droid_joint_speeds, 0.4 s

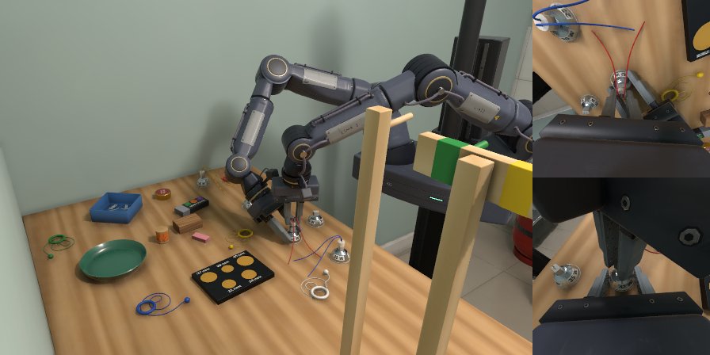R joints 37 63 25 78 5 59 -121, 503 -184 18, -10 77 -63, 99 14 0, 45. L joints -37 78 -3 51 -3 64 86, 502 -184 60, -12 -13 -98, 74 -68 0, 16. Torso joints 532. Base. Camera 1238 375 606, -68 -60 -42, -66 75 0

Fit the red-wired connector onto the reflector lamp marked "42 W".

[0.00, 0.00, 0.00, 0.00, 0.00, 0.00, 0.00, 0.68, 0.01, 0.02, 0.00, -0.01, 0.00, -0.01, -0.02, 1.00, 0.000, 0.000, 0.000, 0.000]
